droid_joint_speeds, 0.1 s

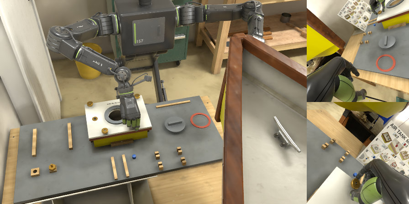R joints 114 41 -123 107 65 -53 74, 540 -169 131, 0 -1 -100, 100 6 0, 18, tips 15 24 124, 15 70 125, 6 43 72, -10 40 65, -21 38 58. L joints 115 68 -112 99 112 -54 -22, 497 295 191, 1 0 -100, -68 73 -1, 22, tips 15 -21 124, 15 -73 125, 7 -43 74, -10 -40 66, -21 -39 60. Torso joints 375. Base. Camera 1373 -308 1095, -69 18 -70, 25 97 1

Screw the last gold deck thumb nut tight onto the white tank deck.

[-0.04, 0.19, -0.04, -0.31, 1.14, 0.80, -2.37, 0.82, 0.000, 0.000, 0.000, 0.000, 0.000, 0.000, 0.000, -0.001, 0.011, 0.000, 0.000, 0.000, -0.003, 0.005, 0.011, -0.01, 0.00, -0.01, 0.00, -0.01, 0.02, 0.00, 0.77, 0.000, 0.000, 0.000, 0.000, 0.000, 0.000, 0.000, 0.000, 0.000, 0.000, 0.000, 0.000, 0.000, 0.000, 0.000, 0.007, 0.000, 0.000, 0.00]
